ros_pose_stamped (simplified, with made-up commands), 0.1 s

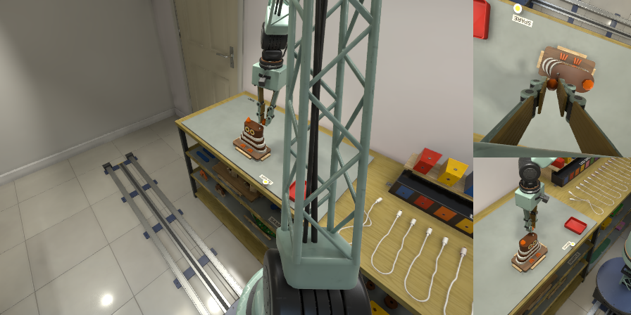R 551 -498 203, 0 0 -100, 98 18 0, 23. Camera 41 154 727, 53 -50 -68, -68 -73 0
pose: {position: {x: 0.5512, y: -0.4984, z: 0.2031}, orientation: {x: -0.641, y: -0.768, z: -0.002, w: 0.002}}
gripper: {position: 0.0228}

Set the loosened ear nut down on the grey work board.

pose: {position: {x: 0.5379, y: -0.5301, z: 0.2029}, orientation: {x: -0.753, y: -0.658, z: -0.002, w: 0.001}}
gripper: {position: 0.0171}
